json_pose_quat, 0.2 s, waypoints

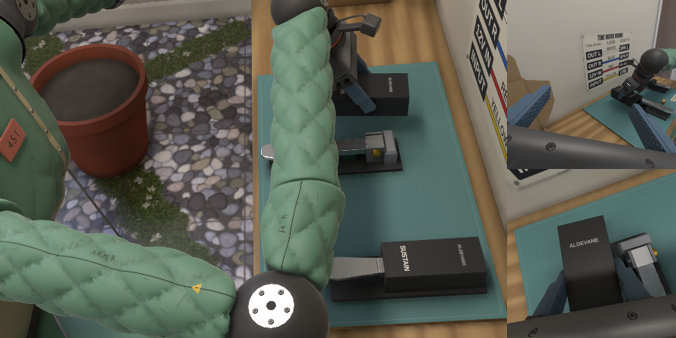R 746 54 891, 52 -5 -86, -10 -99 0, 59. L 577 399 1089, 76 -65 -7, -64 -71 -29, 110. Base. Camera 624 -790 1691, -7 65 -76, 100 -1 -10
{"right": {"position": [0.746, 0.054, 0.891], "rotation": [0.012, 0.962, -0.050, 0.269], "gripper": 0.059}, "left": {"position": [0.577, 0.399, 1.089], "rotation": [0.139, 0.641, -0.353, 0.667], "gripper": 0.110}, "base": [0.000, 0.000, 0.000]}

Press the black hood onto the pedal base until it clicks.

{"right": {"position": [0.729, 0.021, 0.900], "rotation": [0.003, 0.963, -0.016, 0.269], "gripper": 0.050}}
